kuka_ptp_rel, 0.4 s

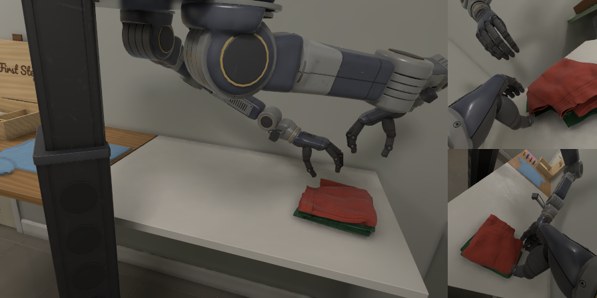R joints 5 85 -79 18 109 -104 -114, 591 -106 185, 3 -5 -100, -64 76 -6, 60, tips 15 10 124, 21 84 125, 4 84 126, -13 85 122, -28 87 109. L joints 38 66 -110 80 62 -2 6, 570 7 74, 30 -36 -88, -56 68 -47, 58, tips 15 -10 125, 21 -83 125, 4 -83 125, -12 -84 121, -27 -86 109. Torso joints 589. Base. Camera -119 -584 462, 45 81 -37, 89 -46 7

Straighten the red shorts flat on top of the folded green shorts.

R: PTP_REL {A1 0.03, A2 -0.01, A3 0.00, A4 0.09, A5 0.00, A6 0.02, A7 0.05}
R: GRIP(59.3)
L: PTP_REL {A1 -2.94, A2 -0.80, A3 -0.65, A4 -3.88, A5 0.37, A6 2.30, A7 0.30}
